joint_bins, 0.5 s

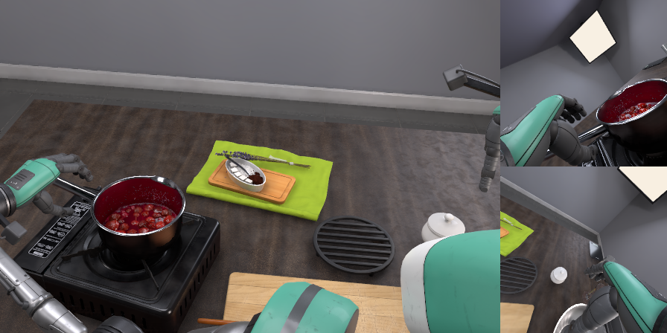R joints 116 9 -76 80 -111 96 -113, 542 65 351, 0 0 -100, 100 0 0, 96, tips 15 -12 123, 21 106 124, 4 106 125, -13 107 122, -28 104 102. L joints 9 50 82 63 85 -95 -64, 301 730 196, 64 -13 -76, -76 5 -65, 56, tips 15 -12 125, 21 -82 125, 4 -82 125, -12 -83 122, -27 -85 109. Torso joints 224. Camera -246 125 831, 73 34 -59, 44 -89 4

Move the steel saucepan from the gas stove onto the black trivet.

128 128 128 128 128 128 128 255 128 128 128 128 128 128 128 128 128 128 128 128 128 128 128 143 131 104 99 126 145 106 122 128 124 128 128 132 128 128 132 128 128 132 128 128 132 128 128
